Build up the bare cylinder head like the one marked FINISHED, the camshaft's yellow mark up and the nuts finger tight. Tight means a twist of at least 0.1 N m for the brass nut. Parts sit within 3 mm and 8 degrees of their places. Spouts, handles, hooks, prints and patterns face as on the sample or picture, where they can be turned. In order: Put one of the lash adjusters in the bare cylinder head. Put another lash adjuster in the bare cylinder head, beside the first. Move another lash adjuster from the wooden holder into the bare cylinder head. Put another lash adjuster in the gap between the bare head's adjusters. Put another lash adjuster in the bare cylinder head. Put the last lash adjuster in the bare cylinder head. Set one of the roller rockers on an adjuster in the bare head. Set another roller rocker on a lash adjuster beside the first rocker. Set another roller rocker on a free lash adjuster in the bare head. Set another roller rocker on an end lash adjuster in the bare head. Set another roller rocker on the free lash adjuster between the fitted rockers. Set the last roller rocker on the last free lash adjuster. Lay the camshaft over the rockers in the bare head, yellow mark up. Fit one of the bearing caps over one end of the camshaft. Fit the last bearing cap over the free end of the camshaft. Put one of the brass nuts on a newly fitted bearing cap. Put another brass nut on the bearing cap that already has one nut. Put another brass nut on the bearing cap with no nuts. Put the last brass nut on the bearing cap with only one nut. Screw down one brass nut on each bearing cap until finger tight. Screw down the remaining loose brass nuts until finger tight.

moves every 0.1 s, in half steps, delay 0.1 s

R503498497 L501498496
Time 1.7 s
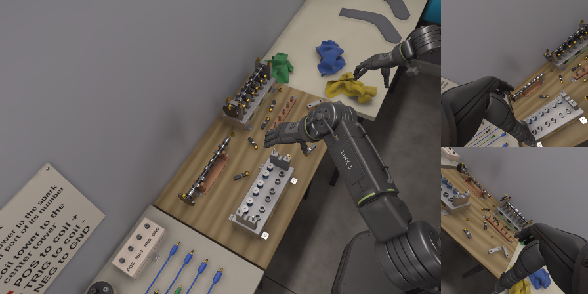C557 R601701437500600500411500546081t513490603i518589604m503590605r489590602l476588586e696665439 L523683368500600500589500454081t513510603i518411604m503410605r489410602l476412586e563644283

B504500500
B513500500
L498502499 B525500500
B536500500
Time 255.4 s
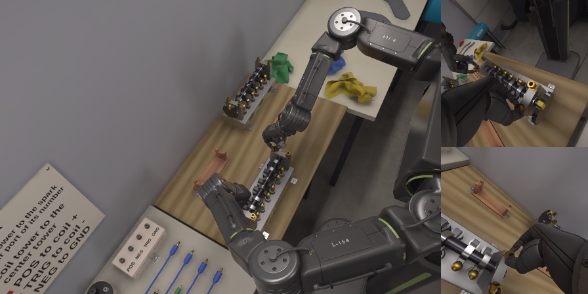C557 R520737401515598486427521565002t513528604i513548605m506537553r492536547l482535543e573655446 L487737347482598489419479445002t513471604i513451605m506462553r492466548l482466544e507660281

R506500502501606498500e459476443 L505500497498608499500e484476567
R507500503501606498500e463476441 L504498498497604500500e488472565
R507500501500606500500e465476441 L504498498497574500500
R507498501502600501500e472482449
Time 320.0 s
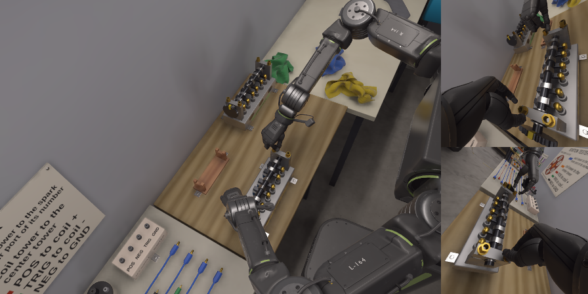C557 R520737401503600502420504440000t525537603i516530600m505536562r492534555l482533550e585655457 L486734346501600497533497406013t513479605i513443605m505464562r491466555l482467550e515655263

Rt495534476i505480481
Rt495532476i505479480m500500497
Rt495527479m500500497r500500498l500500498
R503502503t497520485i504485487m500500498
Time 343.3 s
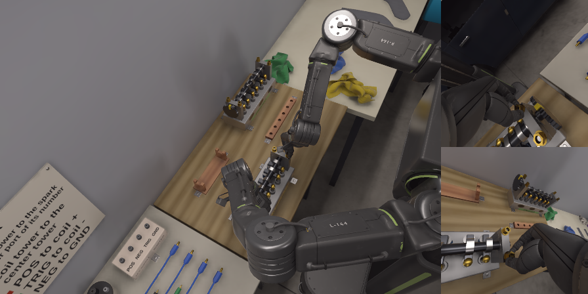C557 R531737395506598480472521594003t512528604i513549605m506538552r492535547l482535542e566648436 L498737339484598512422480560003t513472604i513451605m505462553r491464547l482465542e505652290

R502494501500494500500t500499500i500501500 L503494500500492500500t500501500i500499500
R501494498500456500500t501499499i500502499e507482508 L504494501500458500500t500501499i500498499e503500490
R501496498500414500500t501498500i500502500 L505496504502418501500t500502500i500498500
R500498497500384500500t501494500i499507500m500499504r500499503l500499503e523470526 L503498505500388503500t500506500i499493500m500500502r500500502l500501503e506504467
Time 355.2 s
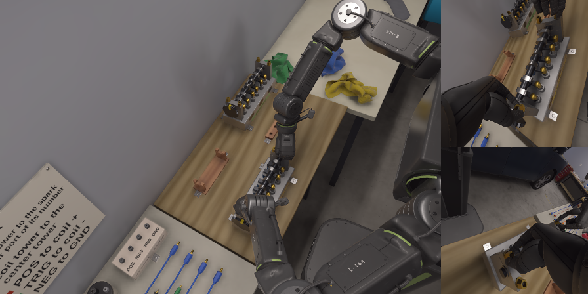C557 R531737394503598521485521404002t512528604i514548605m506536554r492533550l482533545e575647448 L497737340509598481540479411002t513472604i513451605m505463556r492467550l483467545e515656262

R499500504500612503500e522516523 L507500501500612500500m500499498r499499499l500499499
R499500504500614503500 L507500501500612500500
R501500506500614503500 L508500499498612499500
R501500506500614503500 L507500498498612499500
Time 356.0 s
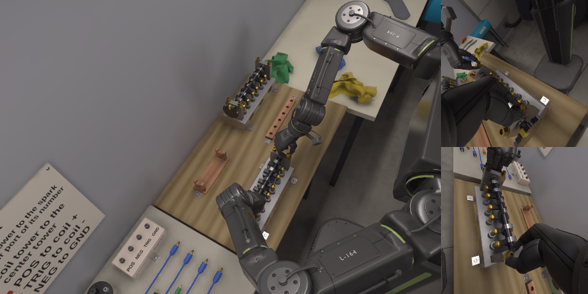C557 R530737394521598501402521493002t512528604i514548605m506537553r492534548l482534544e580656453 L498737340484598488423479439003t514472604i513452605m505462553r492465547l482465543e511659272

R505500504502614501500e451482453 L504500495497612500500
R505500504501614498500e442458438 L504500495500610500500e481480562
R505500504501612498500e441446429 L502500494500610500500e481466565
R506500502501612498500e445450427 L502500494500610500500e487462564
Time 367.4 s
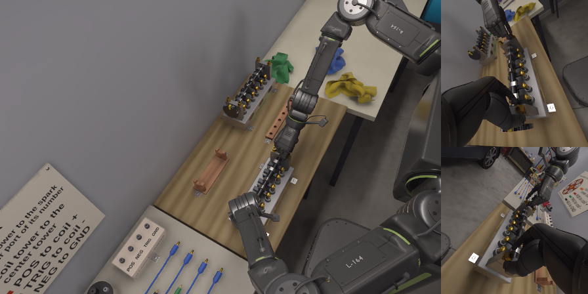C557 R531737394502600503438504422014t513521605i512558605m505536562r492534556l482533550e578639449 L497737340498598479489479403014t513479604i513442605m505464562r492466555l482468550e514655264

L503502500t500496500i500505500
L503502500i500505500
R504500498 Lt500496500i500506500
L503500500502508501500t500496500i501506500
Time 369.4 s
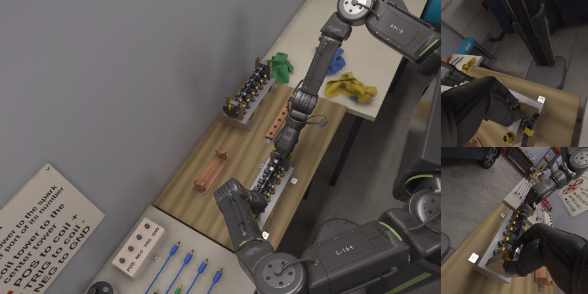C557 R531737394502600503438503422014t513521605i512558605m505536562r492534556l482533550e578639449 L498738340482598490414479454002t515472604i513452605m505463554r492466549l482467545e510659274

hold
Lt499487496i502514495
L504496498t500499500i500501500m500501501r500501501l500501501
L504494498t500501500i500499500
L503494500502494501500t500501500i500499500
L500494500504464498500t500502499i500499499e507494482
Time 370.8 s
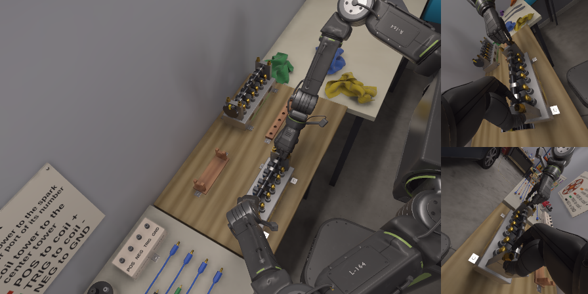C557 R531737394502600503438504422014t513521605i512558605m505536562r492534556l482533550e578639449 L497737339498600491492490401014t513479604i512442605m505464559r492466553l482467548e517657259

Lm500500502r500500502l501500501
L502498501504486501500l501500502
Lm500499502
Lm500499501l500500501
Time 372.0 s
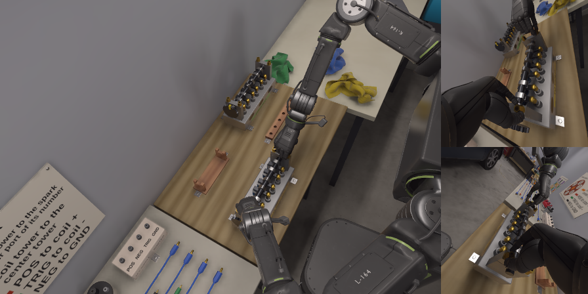C557 R531738394502600503439504421005t513526605i513551606m505536562r492534556l482533550e576637446 L497738340501600497522497403007t512475604i513446605m506463562r492467555l482467550e520659255

R507500495498518499500t501510497i501491497e550582569 L503500500498520499500t500502500
R505500504500532500500t503528489i504476488m500500498r500500498l501500499e562598576 L503498503499530502500i500504500
R500498510500540503500t507543476i508467476m501500497l501500498 L505498504499536502500t501493498i501507498
R499498507500540503500t508542475i508465474r500500497 L504498501500538500500t503475490i504522489m500500498r500500498l500500498
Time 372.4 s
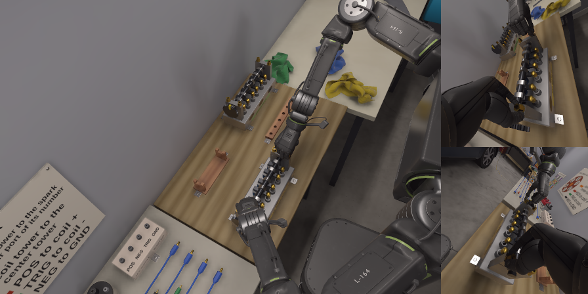C557 R531738393504600502433504425003t511526604i514546605m505536562r492534555l482533550e582646454 L497738340501600497513497401006t512475604i513449605m506463562r492467555l482467550e519658256

R498498506500540503500i508463472m500500497l501500498 L503498500500538500500t506462479i508533477m500500497
R497498507502536501500t506540474i509462470m500500497r500500498l500500498 L503498503500534500500t506461475i509537472r500500497l501500498
R498498509502526501500r500500498 L503498503500526500500t506462476m500500497l501500498
R499498507502518501500m500500497r500500498l500500498 L505498504500518500500m500500497r500500498
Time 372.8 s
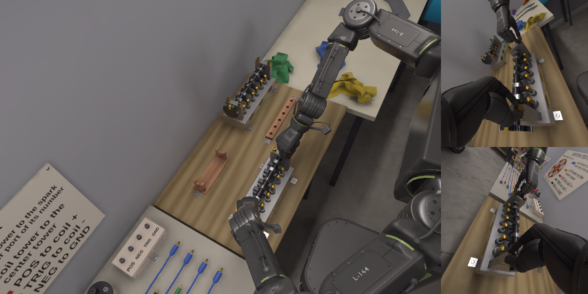C557 R531738393503600502418503443000t515530604i514546605m505536558r492534552l483533547e588658459 L497738340500600497491497400001t513471603i514452604m506463560r492467553l482467548e518659258

R499498507500512500500 L503498503500512500500r500500498l500500498
R501500511500510500500t500527480i508465471m500500497r500500498l500501498 L505498504500510500500m500500497r500500498l500500498
R504500514500508500500t498523482i509466473r500500498 L505498504500508500500t504464477i509538471r500500498
R506498515500508500500t496515488i508467473m500500498r500500498 L506498505499508502500
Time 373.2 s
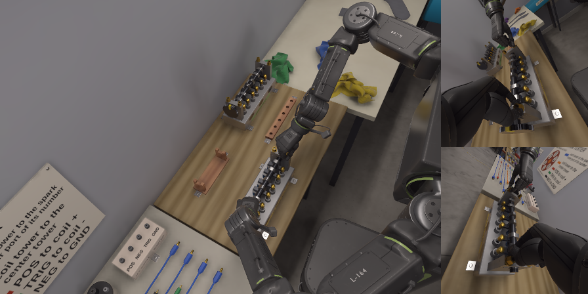C557 R530738392503600501413503450000t523552595i515541603m505537555r492533550l482533545e589661460 L497738339500600497482497402000t514469603i513450605m506463557r492467551l483467546e518660259

Rt495511491i508468474m500501498r500501498l500501499 L505498504499506502500m500500498r499500498l500499498
R506498515503506500500t495509493l500501499 L505498504499506502500
R506498515503506500500t494509494i508467473m500501499
Rt494508494r499501499l500501499 L505498504498504499500i509538472m500499498r500499499l500499499
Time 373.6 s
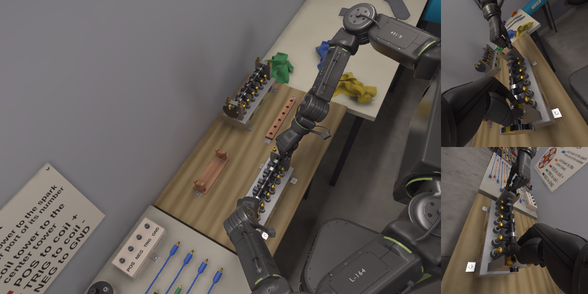C557 R530738392503600501411503454000t524556591i515541603m505537553r492534548l482535544e590662460 L497738339499600497478497402000t514469603i513450604m506463554r492467549l482466544e517660259

Rt493506496i508469476m500501499 L505498504498504499500
R506498515500504500500t493499502i505475483m500501498r500501498l500501498
Rt492493506i503481488r500501498
Rt491487509i500489493m500501498 L505498507499502502500r500499499l500499499
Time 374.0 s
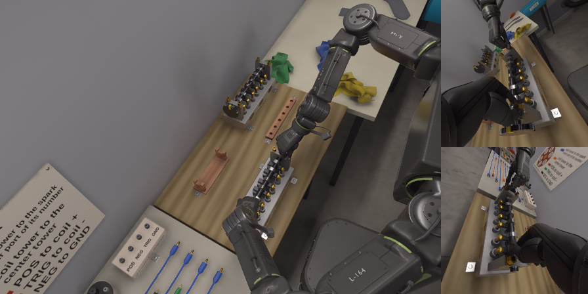C557 R530738392503600501411503455000t524556592i515541603m505538552r491535547l482536542e590662460 L497738339500600497476497403000t514469603i513450604m506462553r492466548l482465543e517660260

Rt491481510i498498497m500501498r500501498l500501499
Rt489479511i495503499m500499500r500501500l500500501
R505500507t486482509m500498503r500500502l501499502
Rt492488505i497499498m500498505r500499504l501498503 Lr500499500
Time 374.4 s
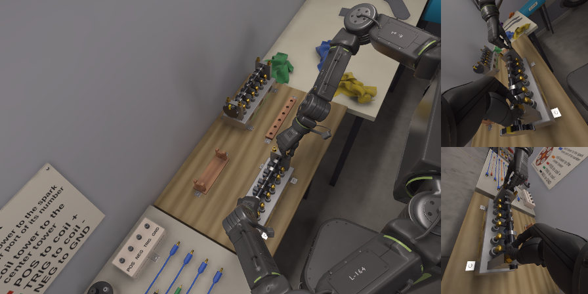C557 R531738393503600501410503457000t524543601i515545604m505539550r492536545l481536541e590662460 L497738340499600497476497403001t514470603i513451604m506462553r492465547l482465543e517660260

Rt496511494i502481491m500499505r500499504l501498503
Rt498522488i504473486m500500502r500499501l500500502 L505496504500502500500
Rt497514493i502481492m500499502r500500502l500500501 L505496504500510500500
R503498505t493496500i496499498m500500505r500498503l500500501 L505498504500520500500
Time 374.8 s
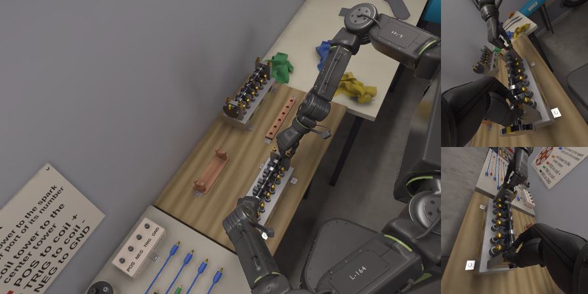C557 R531738393503600501410503457000t522537603i518544603m505537555r492535549l482534544e590662460 L497738340499600497475497403001t514470603i513451604m506462553r492464547l482465543e517660260

R504496508t491479505i495513502m500499506r500499506l501498503 L506498505500526500500
R507494508t491479505i495516502m500500505l500499503 L506498505500528500500
R504492508t489477505i496515502m500500503 L506496505500524500500
R503490505t488481502i498507501l500500501 L505498504500518500500
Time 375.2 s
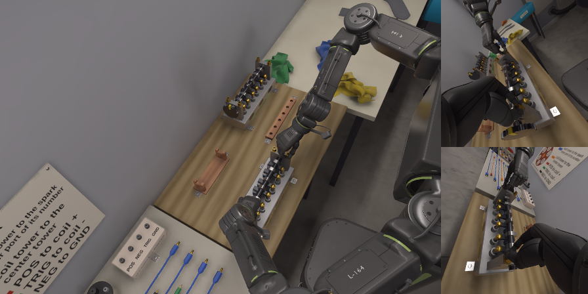C557 R530737393503600501410503457000t521532603i513553604m505536561r492534554l482533547e590662460 L497738340499600497463497407001t514470603i513451604m506462553r492464547l482465543e516661261

R504484498t494493500i500501500r500500501l500500501 L505498504500514500500
R507482495t499501499l500500501 L505498504500510500500
R507484495t502504499l500500501 L506496502500508500500
R506492499t502504500i500499500l500500501 L505498504500508500500t501463476
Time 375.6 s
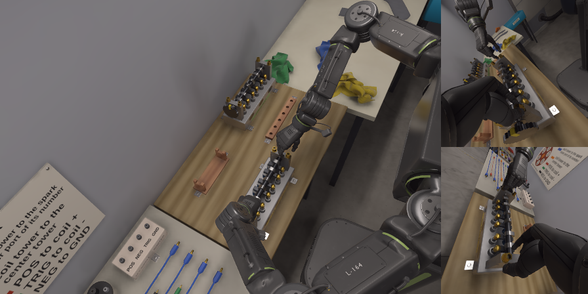C557 R531735394503600501410503457018t511517605i512559605m505536562r492534555l482533548e590660461 L497738340499600497455497411001t515470603i513451604m506462552r492464547l482465543e516662262

Rt501502500l500499501
L506498502499506502500
L506498502499506502500
L506498502500506500500
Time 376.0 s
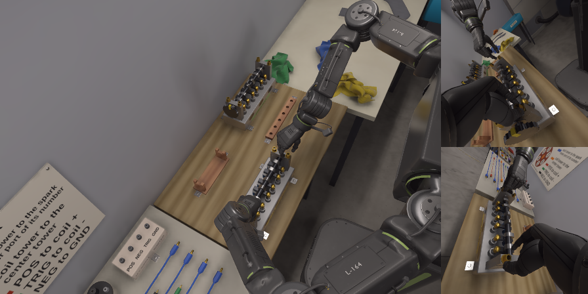C557 R531734394503600501410503457014t513520605i512558605m505536562r492534555l482533550e590660461 L497738340499600497452497412001t515470603i513451604m506462552r492464547l482465543e515662263

L505498504500506500500
hold
hold
L506498502500502500500
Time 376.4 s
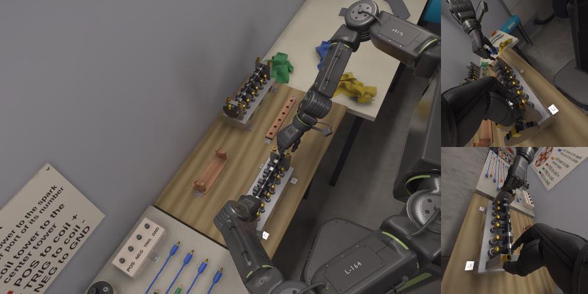C557 R531734394503600501410503456014t513521605i512558605m505536562r492534555l482532550e590660461 L497738340498600497449497414001t515470603i513451604m506462552r492464547l482465543e515662263

Lt500463477
hold
hold
hold
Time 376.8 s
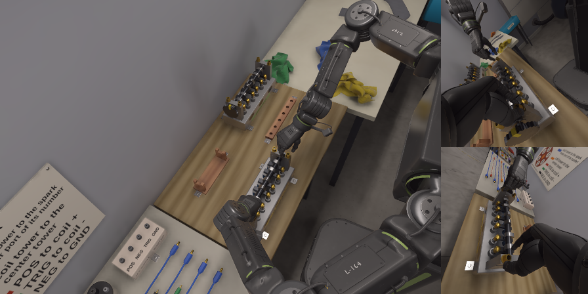C557 R531734394503600501410503456014t513521605i512558605m505536562r492534555l482532550e590660461 L497738340498600497449497414001t515470603i513451604m506462552r492464547l482465543e515662263

hold
R503498505
hold
hold
R503498503
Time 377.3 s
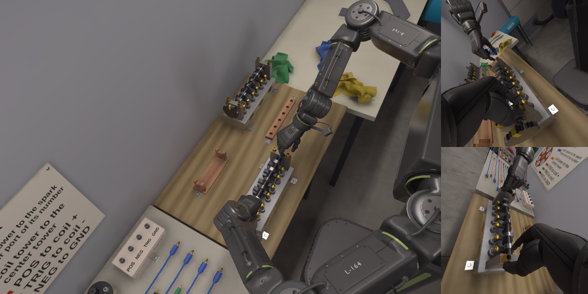C557 R531734394503600501410503456014t513521605i512558605m505536562r492534555l482532550e591660461 L497738340498600497449497414001t515470603i513451604m506462552r492464547l482465543e515662263

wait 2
L505498504500504500500
L505498504500506500500
L506498502500506500500
L506498502500506500500
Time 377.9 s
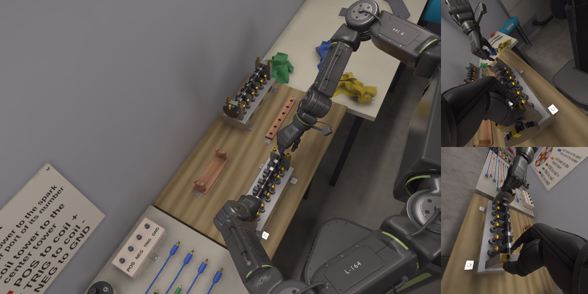C557 R531734394503600501410503456014t513521605i512558605m505536562r492534555l482532550e591660461 L497738340498600497447497415001t515470603i513451604m506462552r492464547l482465543e515662263

L506498502500506500500t499463477i508538472
L505498504500506500500
L505498504499506502500e493496512
Le493496512
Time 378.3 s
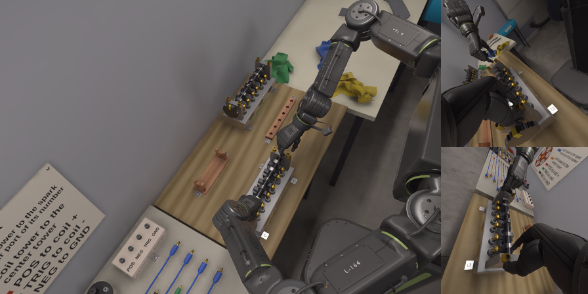C557 R531734394503600501410503456014t513521605i512558605m505536562r492534555l482532550e591660461 L497738340498600497445497417001t514470603i513451604m506462552r492464547l482465543e515662264

L505498504500504500500
L505498504500504500500
hold
hold
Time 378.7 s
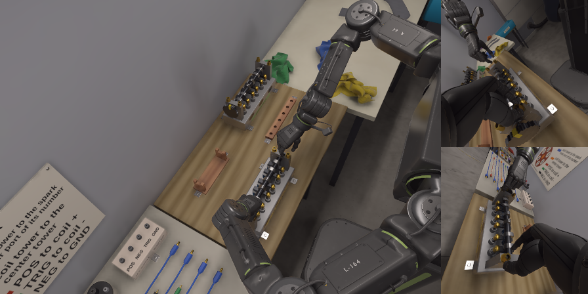C557 R531734394503600501410503456014t513521605i512558605m505536562r492534555l482532550e591660461 L497738340498600497443497418001t514470603i513451604m506462552r492464547l482465543e514662265

L505498504500502500500
hold
L505498504500502500500
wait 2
L505498504500504500500
L505498504500506500500
L505498504500508500500
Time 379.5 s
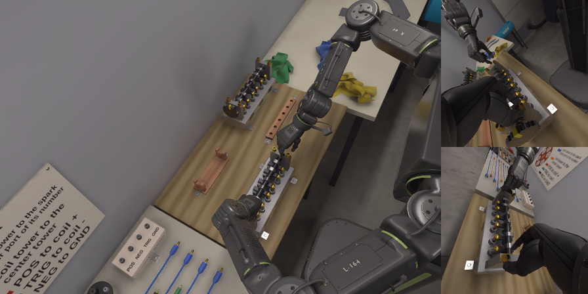C557 R531734394503600501410503456014t513521605i512558605m505536562r492534555l482532550e591660461 L497738340498600497442497419001t514470603i513451604m506462552r492464547l482465543e514662265

L505498504500508500500
hold
L505498504500506500500
hold
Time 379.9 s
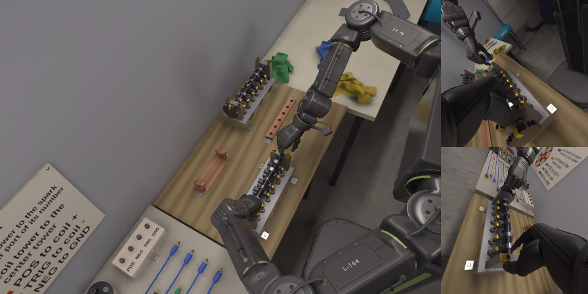C557 R531734394503600501410503456014t513521605i512558605m505536562r492534555l482532550e591660461 L497738340498600498439497421001t514470603i513451604m506462552r492464547l482465543e514662265

L505498504499506502500
hold
hold
L505498504500504500500
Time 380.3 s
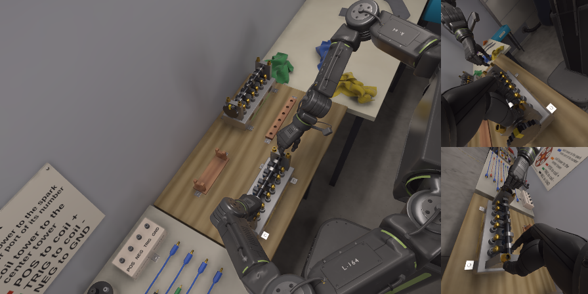C557 R531734394503600501410503456014t513521605i512558605m505536562r492534555l482532550e591660461 L497738340498600497437497422001t514470603i513451604m506462552r492464547l482465543e514662266

hold
Lt499463476i508538471
hold
hold
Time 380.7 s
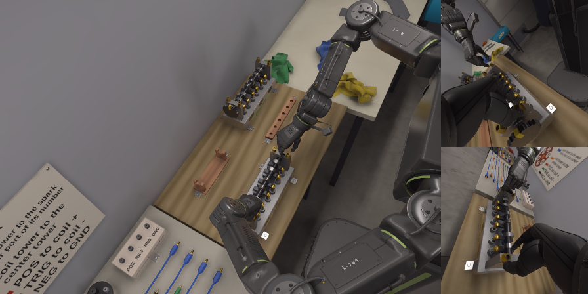C557 R531734394503600501410503456014t513521605i512558605m505536562r492534555l482532550e591660461 L497738340498600497436497423001t514470603i513451604m506462552r492464547l482465543e513662266

R506500499501460498500e482456491 L505496504t497479491i504522489e497502507
R507502498501424498500 L505494504t501500500i500501500e497494503
R504498501500410500500e450396460 Lt500501500i500499500e496496505
R496496505500422503500e470446476 L503494503t500501499i500498500
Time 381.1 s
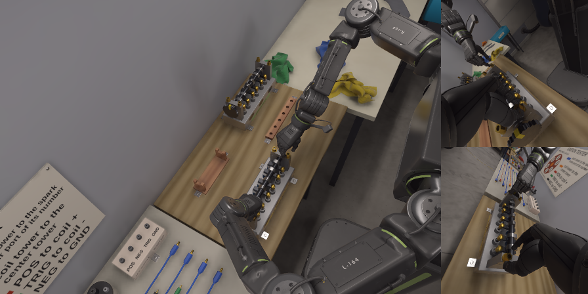C557 R532735394504600503420505440014t513521605i512558605m505536562r492534555l482532550e588654459 L497738340498600497436497423003t514472604i514451604m506462552r492464547l482465542e513662266

R495492503499432504500 Lt499500499i500498500
R500496500499424502500e508572512 L504492501t499501499i500497500
R506498499497406500500 L504490501t498506500i499494500m500501504r500500502l500501503
R508502499496412499500 L503484503t498506501i499494501m500501505r500501503
